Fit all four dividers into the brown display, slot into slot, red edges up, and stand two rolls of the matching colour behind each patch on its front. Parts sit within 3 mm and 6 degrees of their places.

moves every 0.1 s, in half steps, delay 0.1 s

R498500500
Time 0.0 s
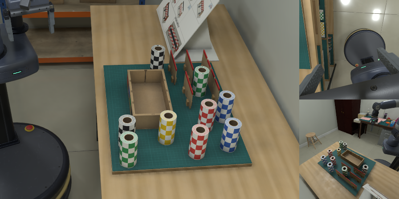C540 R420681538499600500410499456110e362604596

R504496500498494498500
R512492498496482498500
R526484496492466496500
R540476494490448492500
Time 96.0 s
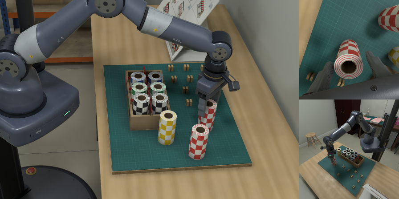C540 R557728515500600500436500423066e478638523

hold
hold
hold
hold
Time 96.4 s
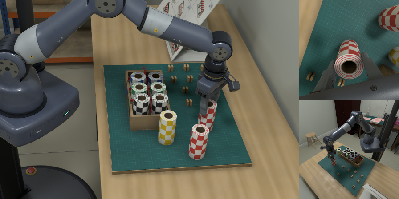C540 R557728516500600500436499423049e478638523

hold
R498476498
R498452500
R496426502
R488416510
R466416534
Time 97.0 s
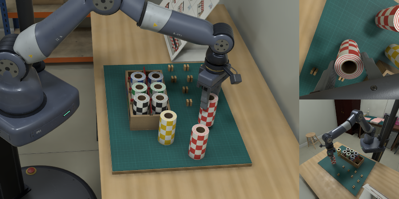C540 R556717516500600500436500423049e475633524

R442426560
R426436582
R416442590
R414448594
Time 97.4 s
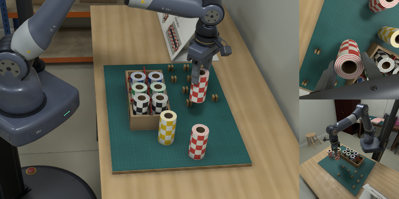C540 R544702530500600499436500423049e460620531

R414450592
R414456594
R416464592
R426484580
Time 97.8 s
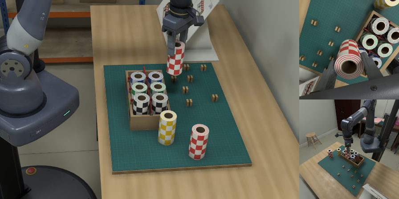C540 R526692550500600499436499423049e443612537

R440506562
R462534540
R480556520
R492560506
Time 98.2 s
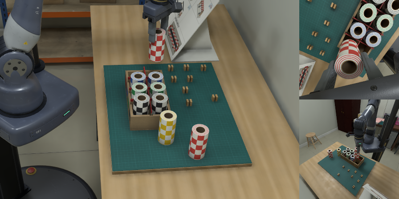C540 R515696562500600499436499423049e439610539

R496550500
R498526498
R498508498
hold
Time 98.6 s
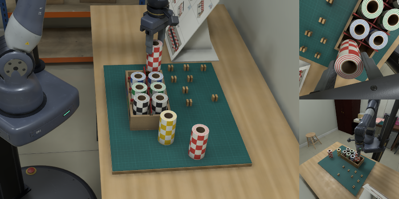C540 R514705563500600499436499423049e441611540

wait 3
R500498498
hold
R500498498
hold
hold
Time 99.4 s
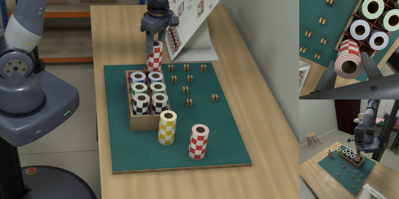C540 R515705563500600499436499423049e441611540

R498504500
R498510502
R498522502
R498532500
R498550498
